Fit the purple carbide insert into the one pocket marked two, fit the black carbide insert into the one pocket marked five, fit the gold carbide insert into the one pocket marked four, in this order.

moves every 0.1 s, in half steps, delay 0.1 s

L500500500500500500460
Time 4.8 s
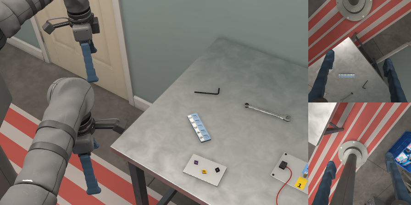C546 R448705390500600500513500401124e429644309 L441689474500600500486500599124e423647552

L512510493500494500460
L533526482500486502460
L558544469500474504500
L578560458500466506460
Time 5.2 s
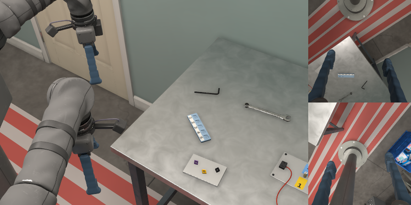C546 R448705390500600500513500401124e429644309 L444691472499600500482500598111e424647551

L589568451498460506460
L595574447498458506463
L597574447496456504500
L597574447496456504500
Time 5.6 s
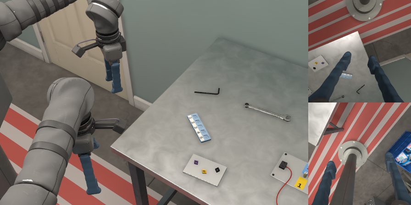C546 R448705390500600500513500401124e429644309 L459703464495600498460499592044e433653543

L597574447496456504500
L597574447496456504500e541558438
L597574445496456502500
L597574445494456502500
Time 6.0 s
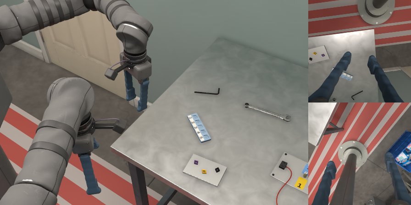C546 R448705390500600500513500401124e429644309 L475715455492600495438499578044e441661532

L597574445494456502500
L599574445494456502500
L599574447494456502500
L599574447494456502500
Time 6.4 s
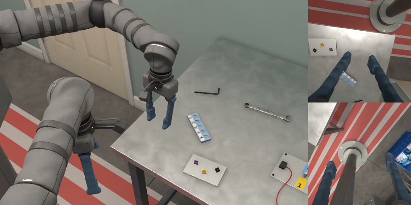C546 R448705390500600500513500401124e429644309 L491727446491599490420499560044e447670520

L597576447494456500500
L597574445492456500500e515550407
L589578449494458498500e511550406
L579582456494462498500
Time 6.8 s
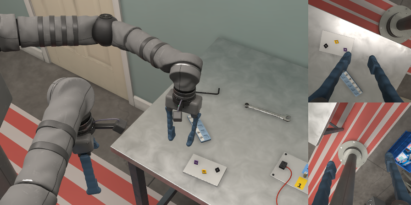C546 R448705390500600500513500401124e429644309 L508740437492598484408499538044e451678505

L560578467496470498500
L541566480498478498500
L525544489500486496500
hold
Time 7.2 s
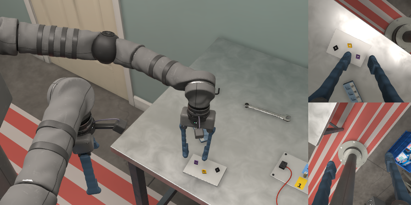C546 R448705390500600500513500401124e429644309 L517753431494598481402498522044e451684490

hold
hold
L500500500
hold
L498504500498500500476
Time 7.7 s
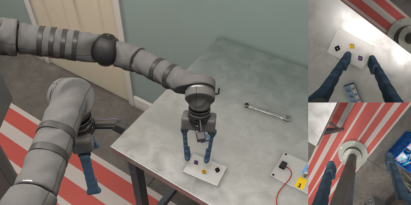C546 R448705390500600500513500401124e429644309 L518754431496598482402500520044e451685489

L496516498
L494530498
L494536496
L496534498
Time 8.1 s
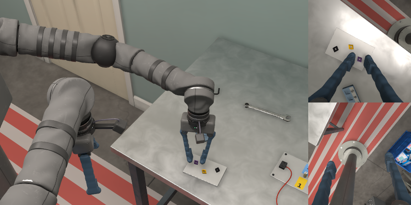C546 R448705390500600500513500401124e429644309 L518757431496598481402500520020e451687489

L498526498
L498518500
L500510500
hold
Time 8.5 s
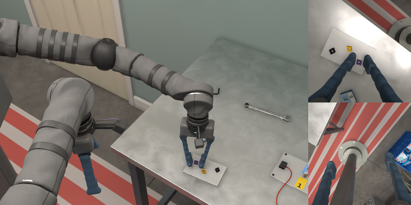C546 R448705390500600500513500401124e429644309 L517761430496598481402500520020e450689488

hold
L500504500500502500489
hold
hold
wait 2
